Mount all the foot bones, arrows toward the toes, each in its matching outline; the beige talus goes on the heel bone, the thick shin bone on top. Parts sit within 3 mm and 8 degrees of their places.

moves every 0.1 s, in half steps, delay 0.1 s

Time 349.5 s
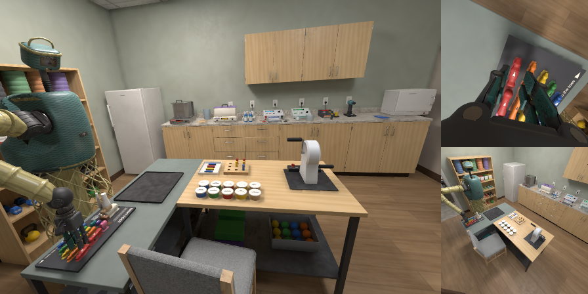C519 R333653412500600500400500505031e261505384

R501454502
R501468502
R500480500
R500488500
hold
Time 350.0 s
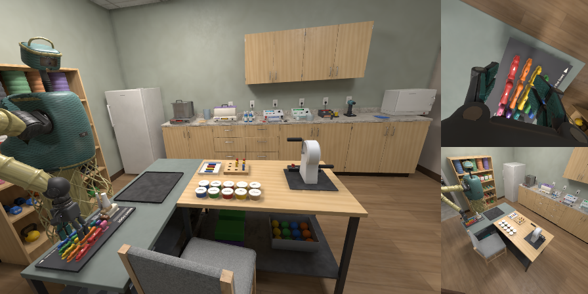C519 R333644413500600500400500505070e254500384

hold
R501496502500500500540
R501482502500500500540
R499462503500500500540
R498438505500500500525
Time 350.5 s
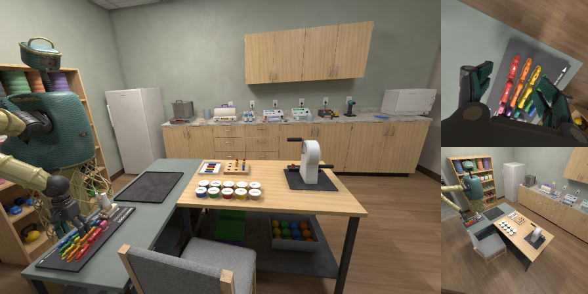C519 R333641412500600500400500505097e253499384

R498420514
R497422539
R492436566
R492456588
R493474604
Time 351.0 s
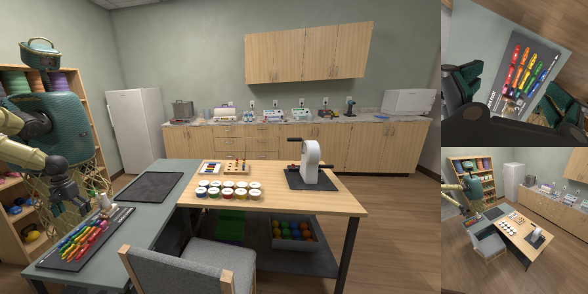C519 R332622423501600500400501505112e246489386

R491484609
R490484612
R490484612
R489484610
R489484610
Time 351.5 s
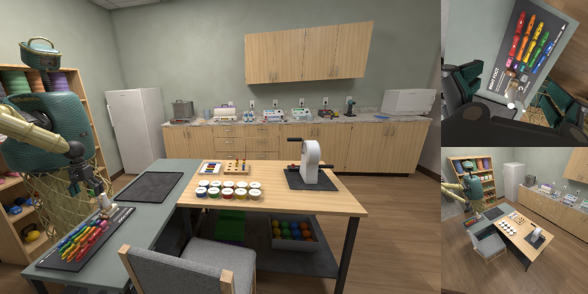C519 R330617453500600499400500505112e261479395

R490486607
R492488593
R492490575
R495492554
R497496535
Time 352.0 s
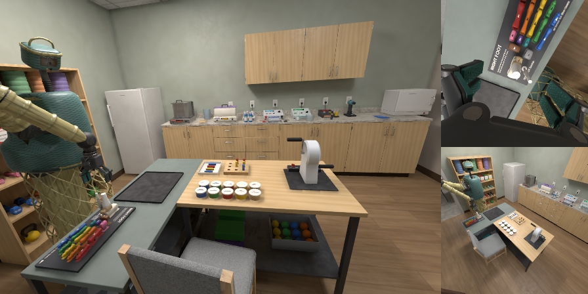C519 R328614477500600499400500505112e279471407

R499500516
R500500504
hold
hold
hold
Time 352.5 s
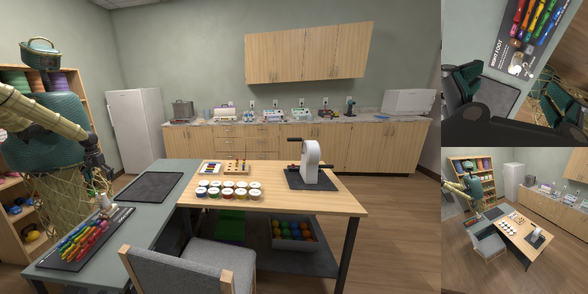C519 R328613480500600500400500505112e282470409

hold
hold
hold
hold
hold
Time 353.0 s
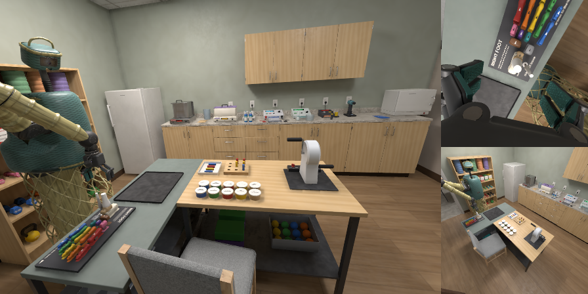C519 R328613480500600500400500505112e282470409

hold
hold
hold
hold
hold
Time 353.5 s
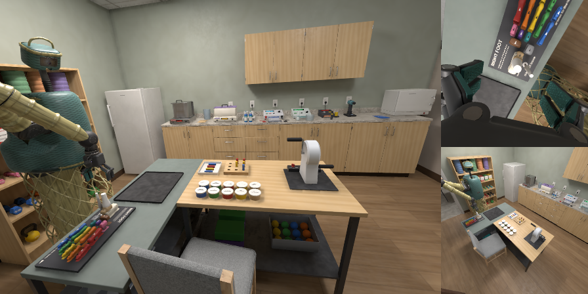C519 R328613480500600500400500505112e282470409

done
